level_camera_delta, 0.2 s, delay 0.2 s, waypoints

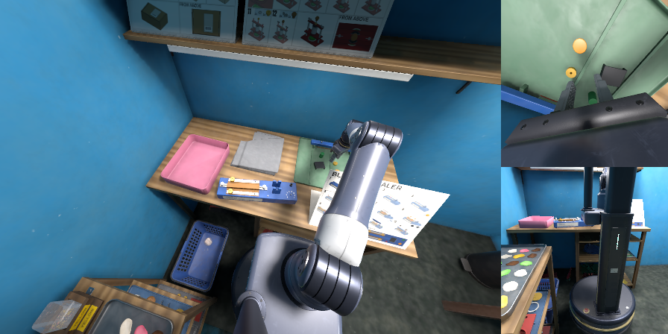R 472 750 563, 0 100 0, -86 0 -51, 38. Base. Head 14 56. Camera 1605, 0 83 56, 100 0 0

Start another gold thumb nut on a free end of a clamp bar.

R526507506500489500500 B500500500
